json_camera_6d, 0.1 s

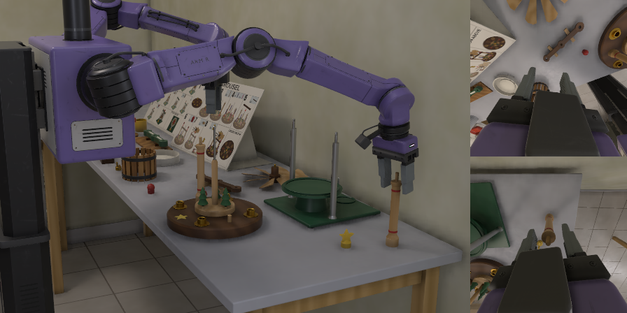R 377 65 1467, 13 93 35, 59 21 -78, 52. L -65 -148 1913, 0 97 26, -24 25 -94, 52. Base. Camera 591, 0 -97 -26
{"right": {"position": [0.377, 0.065, 1.467], "rotation": [0.793, -0.312, 0.523, 0.594, 0.208, -0.777], "gripper": 0.052}, "left": {"position": [-0.065, -0.148, 1.913], "rotation": [0.971, 0.065, -0.228, -0.237, 0.249, -0.939], "gripper": 0.052}, "base": [0.000, 0.000, 0.000]}

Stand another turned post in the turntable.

{"right": {"position": [0.377, 0.071, 1.469], "rotation": [0.793, -0.313, 0.522, 0.594, 0.208, -0.777], "gripper": 0.052}, "left": {"position": [-0.065, -0.148, 1.913], "rotation": [0.971, 0.066, -0.228, -0.237, 0.249, -0.939], "gripper": 0.052}, "base": [0.000, 0.000, 0.000]}
